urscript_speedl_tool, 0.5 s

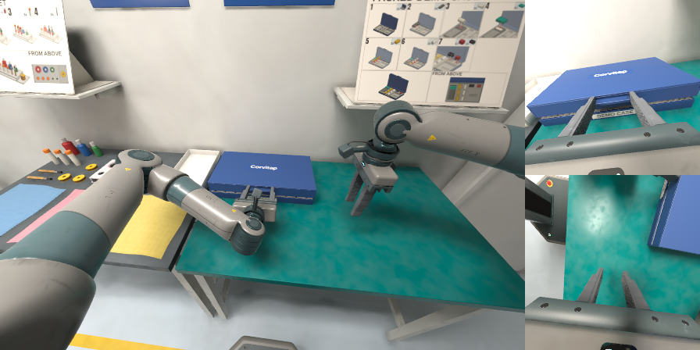R 270 411 346, 0 100 0, 7 0 100, 44. L -10 478 474, 10 34 93, 99 0 -11, 80. Base. Head 6 40. Camera 554, 0 65 76, 100 0 0

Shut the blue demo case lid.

speedl(in_tool([0.000, 0.000, 0.000, 0.00, 0.00, 0.00]), a=5) # right
rq_move(167) # right
speedl(in_tool([-0.012, 0.000, 0.002, 0.00, 0.02, 0.00]), a=5) # left
rq_move(106) # left
set_base([0.000, 0.000, 0.000])
set_head([0.00, 0.00])
